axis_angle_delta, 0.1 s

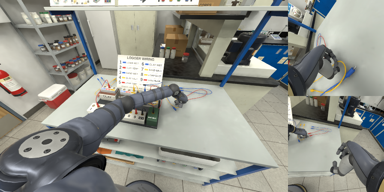R 500 -300 299, 0 35 -94, 100 0 0, 15, tips 17 26 106, 17 68 108, 6 44 74, -9 40 66, -22 39 60. L 712 74 8, 20 17 -97, -65 76 0, 0, tips 18 -38 107, 19 -50 107, 7 -45 63, -10 -43 56, -22 -42 51. Base. Head 31 42. Camera 123 43 570, 64 38 -67, 52 -86 0

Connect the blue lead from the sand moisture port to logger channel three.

right position: 0.0 0.0 0.0; gripper: 1.5; thumb: 0.0 0.0 0.0; index: 0.0 0.0 0.0; middle: 0.0 0.0 0.0; ring: 0.0 0.1 0.0; little: 0.0 0.0 0.0
left position: -1.2 -0.9 1.8; gripper: 0.0; thumb: 0.1 -1.1 -0.6; index: 0.2 0.9 -0.6; middle: 0.0 0.0 -0.1; ring: 0.0 0.0 0.0; little: 0.0 0.0 -0.1
base: 0.0 0.0 0.0
